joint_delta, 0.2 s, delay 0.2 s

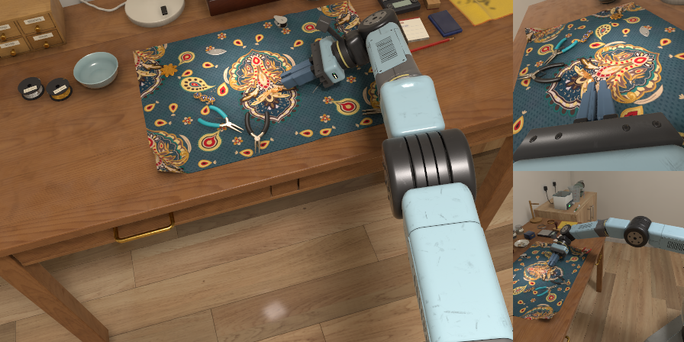R joints 58 85 -10 28 73 84 68, 791 -692 19, 74 48 -47, 54 -84 0, 6. Camera 383 13 873, 34 -45 -83, -86 -50 -8

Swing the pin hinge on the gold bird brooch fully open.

R497485500534499495484502
